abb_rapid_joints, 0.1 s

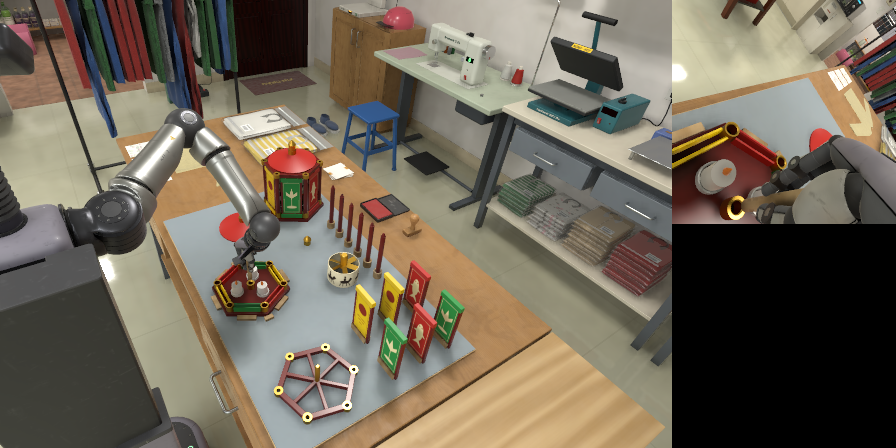R joints 113 40 -76 127 -83 88 2, 106 -426 105, -7 -4 -100, 98 17 -8, 5, tips 12 27 105, 19 43 106, 5 46 105, -8 36 49. Torso joints 830. Base. Camera -695 -153 931, 64 -44 -63, -53 -85 5
MoveAbsJ [113.3,40.1,-75.7,127.2,-83.4,88.4,2.4], vmax, fine, tool0;
g_MoveTo 5.1;
Set_thumb [12.2,26.7,104.6];
Set_index [19.4,43.1,105.6];
Set_middle [5.2,45.5,105.2];
Set_ring [-8.2,35.7,48.6];
Set_torso [830.0];
Set_base [0.0,0.0,0.0];

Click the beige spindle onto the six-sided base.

MoveAbsJ [112.4,41.8,-72.0,126.1,-81.3,85.3,1.4], vmax, fine, tool0;
g_MoveTo 0.0;
Set_thumb [13.1,33.2,102.7];
Set_index [18.9,38.9,103.7];
Set_middle [5.2,43.5,104.1];
Set_ring [-8.2,35.7,48.7];
